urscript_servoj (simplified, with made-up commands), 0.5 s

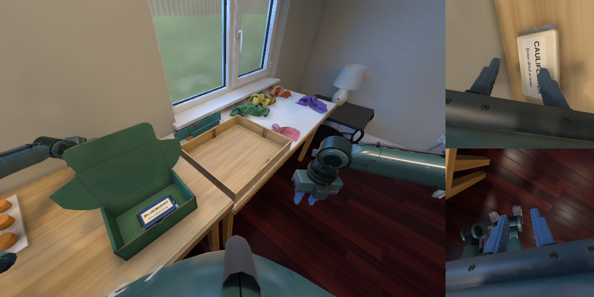R joints 84 56 -99 115 80 -79 60, 400 -234 72, 0 -1 -100, 0 -100 1, 34. L joints 64 69 -84 62 77 -30 -69, 568 617 50, 62 22 -76, -71 -26 -65, 59. Torso joints 391. Base. Camera 112 6 527, 75 6 -66, 8 -100 0
right: servoj([1.4602, 0.9813, -1.7296, 2.0074, 1.4023, -1.3791, 1.0448])
right: rq_move(176)
left: servoj([1.1098, 1.2119, -1.4602, 1.0754, 1.3383, -0.5216, -1.2008])
left: rq_move(119)
set_torso([0.391])
set_base([0.000, 0.000, 0.0000])

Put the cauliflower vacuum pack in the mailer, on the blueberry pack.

right: servoj([1.4619, 0.9786, -1.7289, 2.0063, 1.4038, -1.3818, 1.0460])
left: servoj([1.0383, 1.3979, -1.4796, 1.3868, 1.1242, -0.4962, -0.9174])
left: rq_move(116)
